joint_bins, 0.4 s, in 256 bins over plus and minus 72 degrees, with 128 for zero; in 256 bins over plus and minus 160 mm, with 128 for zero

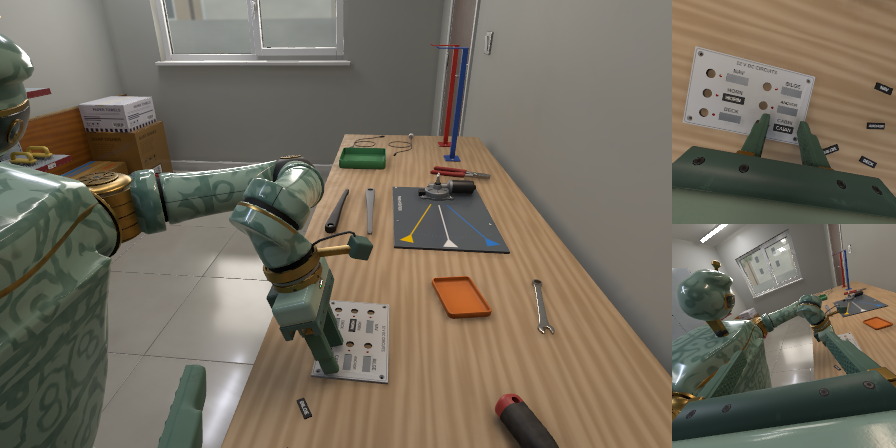R joints 71 44 -6 113 -68 96 -51, 435 -176 256, -22 97 -7, 97 21 -13, 110. L joints 110 33 -76 121 -146 125 41, 527 105 21, 32 -1 -95, -1 -100 0, 39. Torso joints 128. Camera 583 -292 412, -11 89 -45, 99 12 -1

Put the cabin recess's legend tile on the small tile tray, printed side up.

128 128 128 128 128 128 128 255 128 128 128 128 128 128 128 91 128
